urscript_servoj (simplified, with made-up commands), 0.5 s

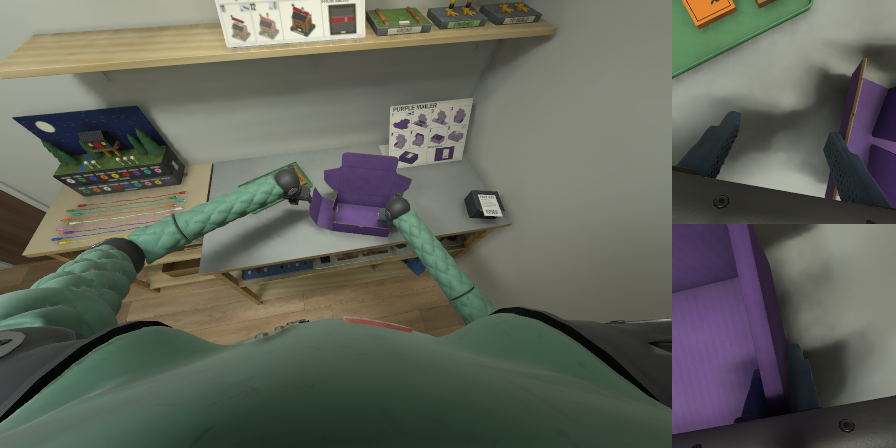R joints 3 25 -24 105 12 -80 37, 655 -255 20, 33 -6 -94, -16 -99 1, 9. L joints 38 39 -66 104 34 -73 50, 720 132 107, 34 -8 -94, -17 -98 2, 76. Torso joints 945. Base. Camera 129 0 888, 51 -2 -86, -3 -100 0
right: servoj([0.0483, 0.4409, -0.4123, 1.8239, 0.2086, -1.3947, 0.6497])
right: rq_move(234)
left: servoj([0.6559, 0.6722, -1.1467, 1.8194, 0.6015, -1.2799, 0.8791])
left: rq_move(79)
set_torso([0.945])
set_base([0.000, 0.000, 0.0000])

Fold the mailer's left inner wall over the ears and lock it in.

right: servoj([0.0464, 0.4403, -0.4143, 1.8226, 0.1999, -1.3873, 0.6526])
right: rq_move(255)
left: servoj([0.6956, 0.5480, -1.1751, 1.8519, 0.5436, -1.4372, 0.9805])
set_base([0.000, 0.000, 0.0006])
